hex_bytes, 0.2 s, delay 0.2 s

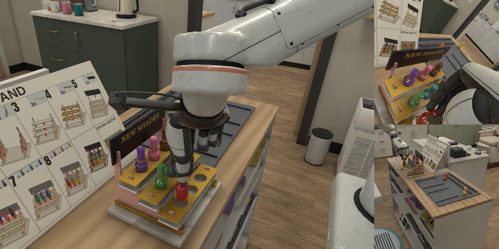R 6 362 460, 0 100 0, -3 0 100, 6, tips 21 52 176, 34 78 178, 8 80 178, -14 60 80, -31 59 73. Base. Camera 509, 2 49 87, 100 -4 0

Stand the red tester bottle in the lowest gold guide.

8087FA843800800800FFF800800800800800800800800800800800800800800800800800800
